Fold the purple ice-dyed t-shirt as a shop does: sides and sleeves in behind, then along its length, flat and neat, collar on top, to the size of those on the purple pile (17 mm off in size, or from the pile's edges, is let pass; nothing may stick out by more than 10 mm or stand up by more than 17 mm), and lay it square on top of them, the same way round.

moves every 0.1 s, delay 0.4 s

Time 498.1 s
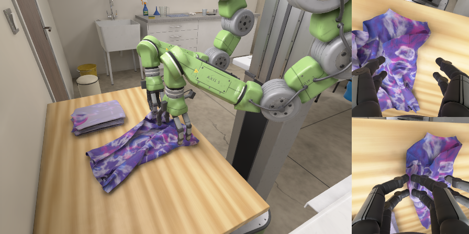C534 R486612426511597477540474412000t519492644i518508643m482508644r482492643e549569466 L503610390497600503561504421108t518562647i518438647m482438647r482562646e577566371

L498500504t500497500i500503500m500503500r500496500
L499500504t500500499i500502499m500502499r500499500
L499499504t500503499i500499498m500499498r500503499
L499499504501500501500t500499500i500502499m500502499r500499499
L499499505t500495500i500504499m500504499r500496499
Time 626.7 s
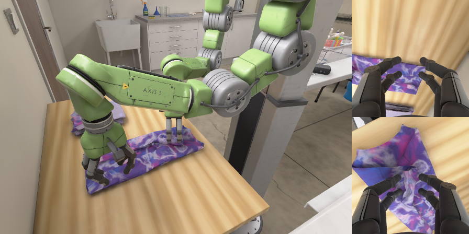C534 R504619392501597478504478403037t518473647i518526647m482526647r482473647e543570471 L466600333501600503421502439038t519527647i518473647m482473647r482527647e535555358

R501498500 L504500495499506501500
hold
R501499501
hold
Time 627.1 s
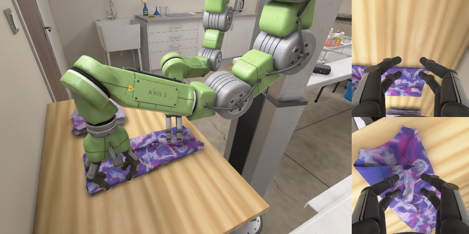C534 R504618392501597478504478403046t518469647i518531647m482531647r482469647e543570471 L468600330500600501414500449038t519527647i518473647m482473647r482527647e537556358

hold
R499498500 L501499500
R497497499500501501500 L501499499
R496496498 L501499498
R495496498500501501500
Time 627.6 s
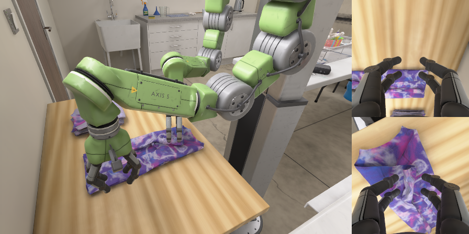C534 R504617392501597478504478403048t518468647i518532647m482532647r482468647e543570471 L469600328499600500411499454038t519527647i518473647m482473647r482527647e538557358

R493495498500501501500 L501498499
R491495499500502501500 L501498498
R490495499 L501498498
R489496498500502501500 L502499498
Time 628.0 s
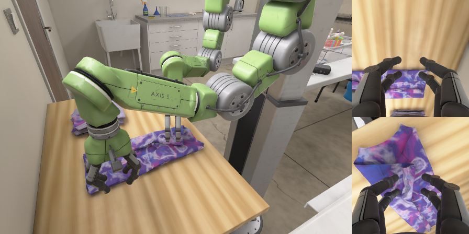C534 R502616392500597478503478403048t518468647i518532647m482532647r482468647e542570470 L469600328499600500411499454038t519527647i518473647m482473647r482527647e538557358

R487496497500502501500 L502498497
R486496498500502501500 L502498497
R485497498500502501500 L501498497
R485498498500502501500 L501498498
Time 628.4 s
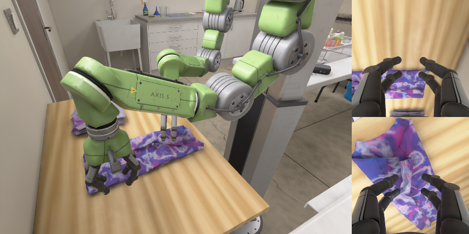C534 R499615391499597478501478403048t518468647i518532647m482532647r482468647e541570468 L469600327499600500411499454038t519527647i518473647m482473647r482527647e537557358

R485500499500502501500 L501498498
R486500499500502502500 L501498498
R487501499500502502500 L501498497
R487503499500502501500 L502498497
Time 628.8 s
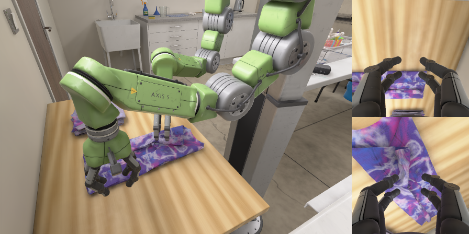C534 R492613389497597478499478403048t518468647i518532647m482532647r482468647e538570464 L470599326499600500411499454038t519527647i518473647m482473647r482527647e537557357

R488504499500502501500 L502498497
R490506499500502501500 L501498497
R493506499500502501500 L501498498
R494507500 L501498498
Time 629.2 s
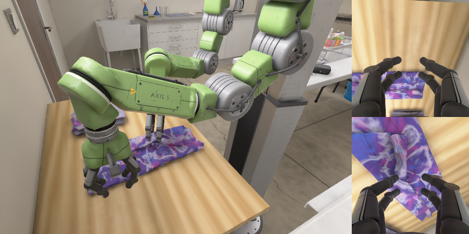C534 R486614389495597478497478403048t518468647i518532647m482532647r482468647e536570461 L470599324499600500411499454038t519527647i518473647m482473647r482527647e537557357

R496507501500501501500 L501498498
R498508501500502502500 L501498498
R499508500 L502499498
R500506500 L502499498
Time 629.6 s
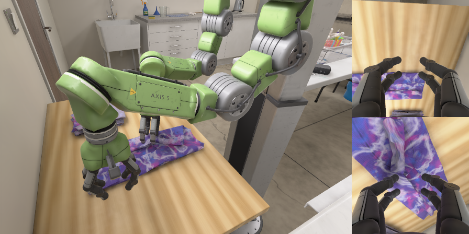C534 R481616388493597478494478403048t518468647i518532647m482532647r482468647e534570459 L470598323499600500411499454038t519527647i518473647m482473647r482527647e537556357

R503504500
R506501500 L501498499
R509500499 L501498499
R511499498 L501498499
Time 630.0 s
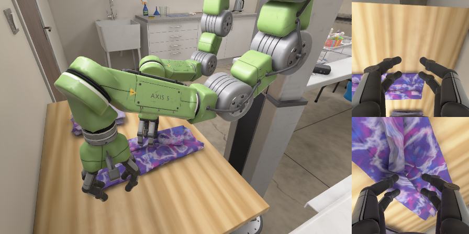C534 R480619388491597479492478403048t518468647i518532647m482532647r482468647e534571459 L470598322499600500411499454038t519527647i518473647m482473647r482527647e536556356

R512499497
R513499497
R513500496
R513500495
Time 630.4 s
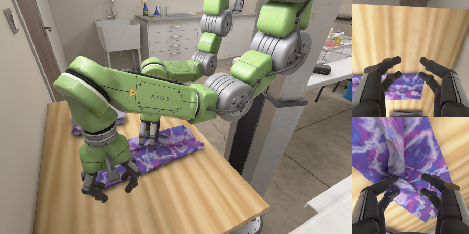C534 R482621387491597479492478403048t518468647i518532647m482532647r482468647e535571460 L470597321499600500411499454038t519527647i518473647m482473647r482527647e536556356

R513500495
R513500494
R513500494
R513500493
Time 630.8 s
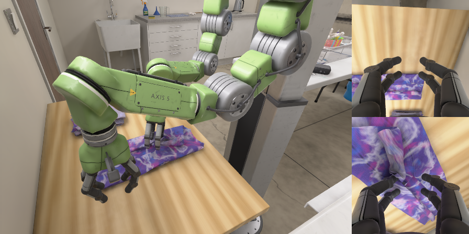C534 R487621386491597479492478403048t518468647i518532647m482532647r482468647e536571461 L470597321499600500411499454038t519527647i518473647m482473647r482527647e536556356

R514501493
R513500493
R513500494
R513500494
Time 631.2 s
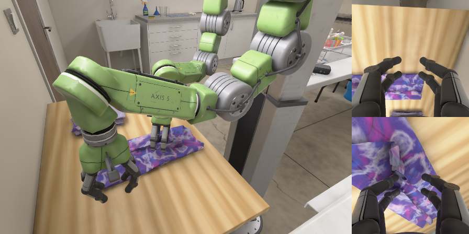C534 R492621383491597479492478403048t518468647i518532647m482532647r482468647e537571462 L470597321499600500411499454038t519527647i518473647m482473647r482527647e536556356

R513501493
R512500493
R511500493
R510499493
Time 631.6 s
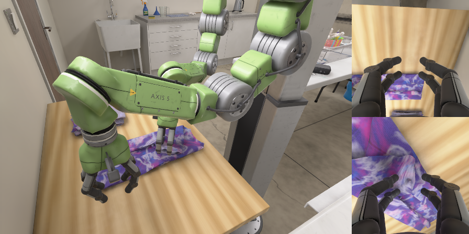C534 R497621380491597479492478403048t518468647i518532647m482532647r482468647e537572461 L470597321499600500411499454038t519527647i518473647m482473647r482527647e536556356

R508499492
R507499492
R506500493
R505499493
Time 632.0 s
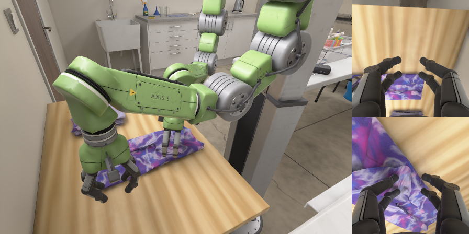C534 R502621377491597479492478403048t518468647i518532647m482532647r482468647e537572461 L470597321499600500411499454038t519527647i518473647m482473647r482527647e536556356

R504497494
R503495494
R502493496
R500491497
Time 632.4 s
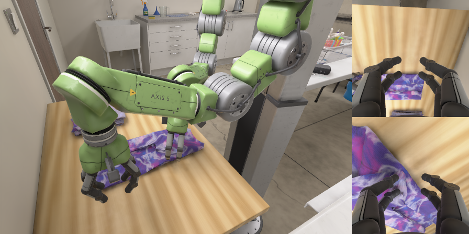C534 R505621373491597479492478403048t518468647i518532647m482532647r482468647e536572459 L470597321499600500411499454038t519527647i518473647m482473647r482527647e536556356

R499489499
R497488500
R496487501
R495487502
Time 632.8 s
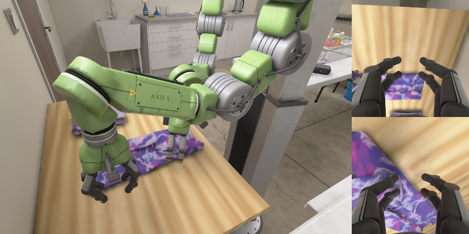C534 R506620371491597479492478403048t518468647i518532647m482532647r482468647e536571456 L470597321499600500411499454038t519527647i518473647m482473647r482527647e536556356

R494489504
R494491504
R496494503
hold
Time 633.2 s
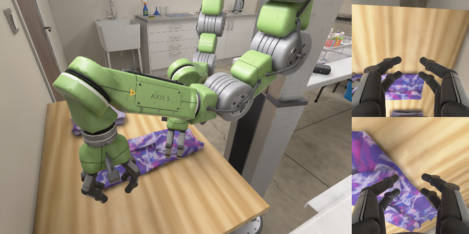C534 R505615370491597478492478403048t518468647i518532647m482532647r482468647e535571455 L470597321499600500411499454038t519527647i518473647m482473647r482527647e536556356

hold
hold
R501500502 L500500501
R500500502500501500500 L498500503500501500500 B500500503
